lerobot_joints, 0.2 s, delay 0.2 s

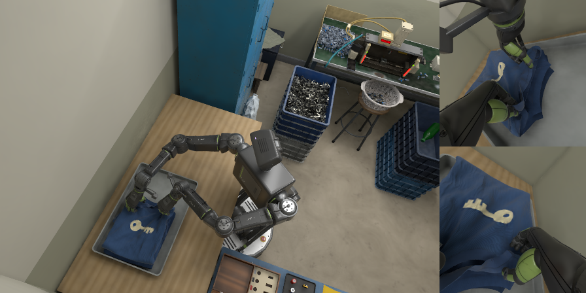R joints 73 40 -67 69 68 -68 12, 628 -268 873, -15 -4 -99, 95 25 -15, 46, tips 15 16 124, 21 77 125, 4 77 125, -12 78 121, -28 79 110. L joints 84 -14 -90 66 50 -83 82, 510 -179 882, -5 0 -100, -100 1 5, 0, tips 13 -43 125, 22 -53 126, 1 -50 126, -13 -47 122, -27 -48 109. Torso joints 369. Base. Camera 705 406 2490, -35 -41 -84, -84 54 9
{"right_j1.pos": 73.0, "right_j2.pos": 39.9, "right_j3.pos": -67.4, "right_j4.pos": 69.0, "right_j5.pos": 68.0, "right_j6.pos": -68.0, "right_j7.pos": 11.5, "right_grip.pos": 48, "right_thumb_x.pos": 14.9, "right_thumb_y.pos": 15.7, "right_thumb_z.pos": 124.5, "right_index_x.pos": 20.7, "right_index_y.pos": 76.8, "right_index_z.pos": 125.1, "right_middle_x.pos": 4.5, "right_middle_y.pos": 77.3, "right_middle_z.pos": 125.1, "right_ring_x.pos": -12.0, "right_ring_y.pos": 77.9, "right_ring_z.pos": 121.2, "right_little_x.pos": -27.8, "right_little_y.pos": 79.5, "right_little_z.pos": 109.6, "left_j1.pos": 83.6, "left_j2.pos": -13.7, "left_j3.pos": -90.3, "left_j4.pos": 66.1, "left_j5.pos": 49.9, "left_j6.pos": -82.7, "left_j7.pos": 82.0, "left_grip.pos": 0, "left_thumb_x.pos": 13.2, "left_thumb_y.pos": -43.0, "left_thumb_z.pos": 125.3, "left_index_x.pos": 21.5, "left_index_y.pos": -53.0, "left_index_z.pos": 126.5, "left_middle_x.pos": 1.4, "left_middle_y.pos": -50.0, "left_middle_z.pos": 125.9, "left_ring_x.pos": -12.8, "left_ring_y.pos": -47.2, "left_ring_z.pos": 122.0, "left_little_x.pos": -27.2, "left_little_y.pos": -48.5, "left_little_z.pos": 109.4, "t1.pos": 368.9, "forward.pos": 0.0, "left.pos": 0.0, "turn_left.pos": 0.0}

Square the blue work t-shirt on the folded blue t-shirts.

{"right_j1.pos": 72.4, "right_j2.pos": 41.6, "right_j3.pos": -67.3, "right_j4.pos": 72.0, "right_j5.pos": 67.8, "right_j6.pos": -68.3, "right_j7.pos": 12.8, "right_grip.pos": 48, "right_thumb_x.pos": 15.0, "right_thumb_y.pos": 15.8, "right_thumb_z.pos": 124.5, "right_index_x.pos": 20.7, "right_index_y.pos": 76.9, "right_index_z.pos": 125.1, "right_middle_x.pos": 3.7, "right_middle_y.pos": 77.4, "right_middle_z.pos": 125.2, "right_ring_x.pos": -12.1, "right_ring_y.pos": 77.9, "right_ring_z.pos": 121.3, "right_little_x.pos": -27.8, "right_little_y.pos": 79.6, "right_little_z.pos": 109.6, "left_j1.pos": 83.5, "left_j2.pos": -13.7, "left_j3.pos": -90.3, "left_j4.pos": 66.1, "left_j5.pos": 49.9, "left_j6.pos": -82.7, "left_j7.pos": 82.0, "left_grip.pos": 0, "left_thumb_x.pos": 19.4, "left_thumb_y.pos": -81.3, "left_thumb_z.pos": 106.1, "left_index_x.pos": 18.8, "left_index_y.pos": -28.6, "left_index_z.pos": 115.1, "left_middle_x.pos": 4.6, "left_middle_y.pos": -39.6, "left_middle_z.pos": 120.6, "left_ring_x.pos": -12.8, "left_ring_y.pos": -47.9, "left_ring_z.pos": 121.9, "left_little_x.pos": -27.2, "left_little_y.pos": -48.4, "left_little_z.pos": 109.4, "t1.pos": 368.9, "forward.pos": -0.1, "left.pos": 0.0, "turn_left.pos": 0.0}
